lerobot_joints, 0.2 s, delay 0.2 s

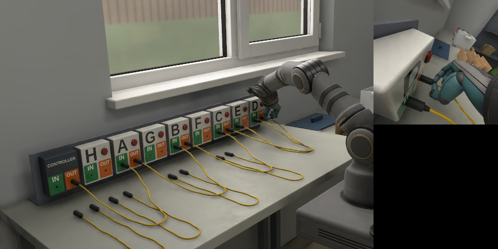R joints 6 46 -25 67 -21 42 99, 605 -298 48, 40 -5 -91, -14 -99 0, 0, tips 12 31 90, 16 44 91, 6 38 53. Torso joints 449. Base. Camera -387 1072 487, 71 -66 -25, -69 -72 -6
{"j1.pos": 6.3, "j2.pos": 46.5, "j3.pos": -24.8, "j4.pos": 67.1, "j5.pos": -21.1, "j6.pos": 41.7, "j7.pos": 99.1, "grip.pos": 0, "thumb_x.pos": 11.6, "thumb_y.pos": 30.6, "thumb_z.pos": 90.0, "index_x.pos": 15.9, "index_y.pos": 43.9, "index_z.pos": 91.5, "middle_x.pos": 5.8, "middle_y.pos": 37.6, "middle_z.pos": 53.2, "t1.pos": 449.2, "forward.pos": 0.0, "left.pos": 0.0, "turn_left.pos": 0.0}

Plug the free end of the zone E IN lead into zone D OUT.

{"j1.pos": 5.7, "j2.pos": 45.6, "j3.pos": -25.0, "j4.pos": 68.6, "j5.pos": -21.4, "j6.pos": 40.7, "j7.pos": 99.5, "grip.pos": 1, "thumb_x.pos": 14.6, "thumb_y.pos": 29.6, "thumb_z.pos": 89.5, "index_x.pos": 15.4, "index_y.pos": 47.4, "index_z.pos": 90.5, "middle_x.pos": 5.8, "middle_y.pos": 36.6, "middle_z.pos": 58.2, "t1.pos": 449.3, "forward.pos": 0.0, "left.pos": 0.0, "turn_left.pos": 0.0}
